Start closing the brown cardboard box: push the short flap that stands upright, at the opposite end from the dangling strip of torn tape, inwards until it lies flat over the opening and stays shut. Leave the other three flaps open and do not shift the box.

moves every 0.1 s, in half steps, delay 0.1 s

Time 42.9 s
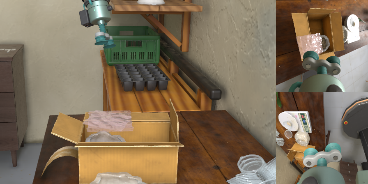C517 R441543338517590541409531472040e358470304 L481540476523588458466467412040e428446458

hold
L514506492504496499500
L536516482507492495500
L557528469510488494500
L575538462514484492500
L586542455515482490500
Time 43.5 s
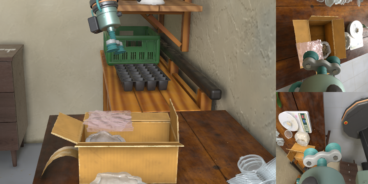C517 R441543338517590541409531472040e358470304 L490544471528589465471473408040e431448453

L587542455515482490500e537530447
L586544457517482489500e512506515
L589544458517482489500e500494586
L588538456516482487500e514508606
R499498503 L588536456516480487500e540534585
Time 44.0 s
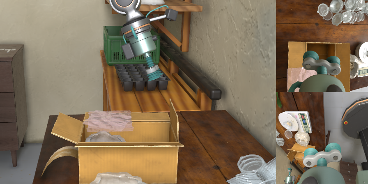C517 R441543338517590541409531471040e358470304 L514556459540590483485489402040e439453453

L578532458515482490500e550546556
L560526466512486493500e546544529
L533514480509490494500e529530512
L512504493
hold
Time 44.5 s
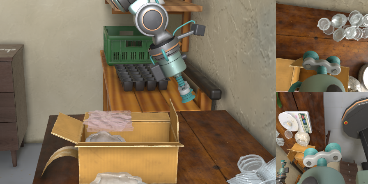C517 R441543338517590541409530472040e358470304 L530563451547588498497500400040e449462467

hold
L501506502
L503532514
L503556525
L486554519
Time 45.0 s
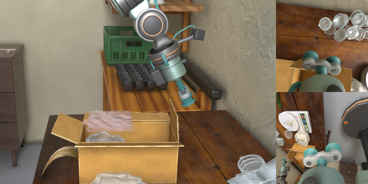C517 R441543338517590541409531472040e358470304 L530567453548588499497500400040e451464467

L462540507
L442530499
L437532497
L450540498
L470544499
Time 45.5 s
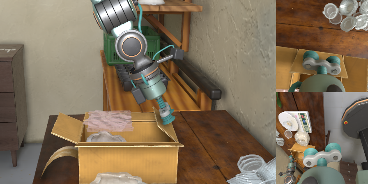C517 R441543338517590541409531472040e358470304 L518578454548588499497500400040e453467470

L487536499
L496522500
L497514499
L499510498
hold
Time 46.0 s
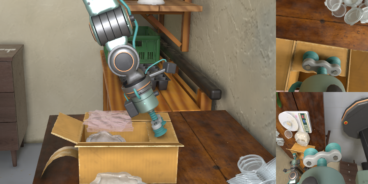C517 R441543338517590541409531471040e358470304 L515586454548588499497500400040e456470470

L500504500
hold
hold
L494476500
L488446503
L484416502499500498500
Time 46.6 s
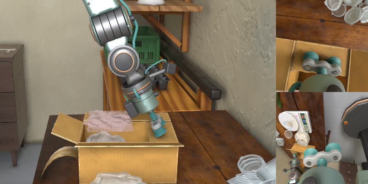C517 R441543338517590541409530472040e358470304 L515584454547588499497500400040e455469470

L477398503e430438524
L477394503e425440523
L481404501e430450515
L489442500e457472506
Le486492501
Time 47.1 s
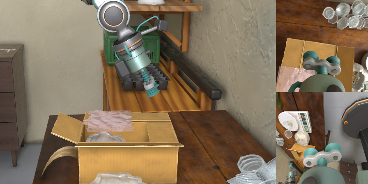C517 R441543338517590541409531471040e358470304 L510559454548588498496500400040e437454476

hold
hold
hold
hold
hold
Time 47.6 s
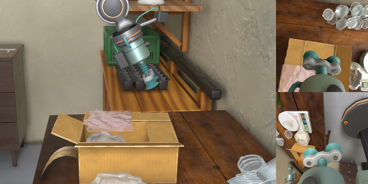C517 R441543338517590541409530471040e358470304 L509557454548588498496500400040e435453476

hold
L500500500
hold
hold
hold
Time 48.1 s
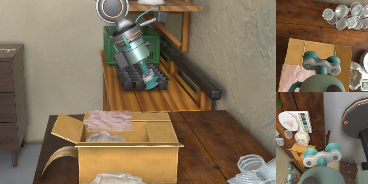C517 R441543338517590541409531471040e358470304 L509557454548588498496500400040e435453476

hold
hold
hold
hold
hold
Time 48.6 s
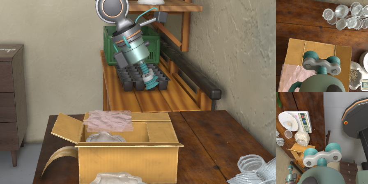C517 R441543338517590541409531471040e358470304 L509557454548588498496500400040e435453476

done
